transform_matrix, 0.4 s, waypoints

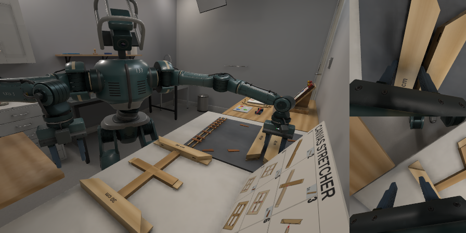R 425 -237 121, 0 1 -100, -15 99 1, 54. L 545 546 29, -1 0 -100, -87 -50 0, 49. Base. Camera 942 -122 422, -85 39 -35, 41 91 0
right matrix: -0.988 -0.151 0.002 0.425 -0.151 0.988 0.014 -0.237 -0.004 0.013 -1.000 0.121; gripper: 0.054
left matrix: 0.497 -0.867 -0.006 0.545 -0.867 -0.497 0.002 0.546 -0.005 0.004 -1.000 0.029; gripper: 0.049
base: 0.000 0.000 0.000

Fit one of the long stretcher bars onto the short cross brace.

right matrix: -0.989 -0.146 0.002 0.425 -0.146 0.989 0.015 -0.237 -0.005 0.015 -1.000 0.120
left matrix: 0.498 -0.867 -0.006 0.545 -0.867 -0.498 0.003 0.546 -0.005 0.004 -1.000 0.031; gripper: 0.034
